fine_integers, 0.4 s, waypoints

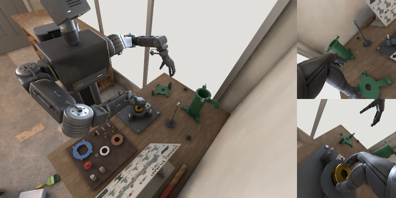R 325 174 81, 2 -1 -100, 10 99 0, 52, tips 13 7 105, 21 71 105, 5 71 105, -8 36 47, -19 36 43. L 294 457 205, 0 0 -100, -100 0 0, 81, tips 13 10 103, 18 -89 104, 3 -89 105, -11 -90 102, -24 -88 86. Base. Camera 717 -216 839, -40 50 -77, 71 70 7
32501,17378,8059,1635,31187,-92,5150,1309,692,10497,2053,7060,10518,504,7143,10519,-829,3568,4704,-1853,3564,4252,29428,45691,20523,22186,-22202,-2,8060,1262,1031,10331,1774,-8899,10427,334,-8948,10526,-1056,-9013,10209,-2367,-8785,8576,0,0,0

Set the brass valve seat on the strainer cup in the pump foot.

32483,17401,7395,1633,31124,-117,3715,1273,2384,10249,1982,6235,10519,502,6459,10412,-841,3492,4765,-1828,3567,4245,29424,45649,20542,22200,-22207,-8,8060,1262,1031,10331,1775,-8899,10427,334,-8948,10526,-1056,-9013,10209,-2367,-8785,8576,-1,-39,-3
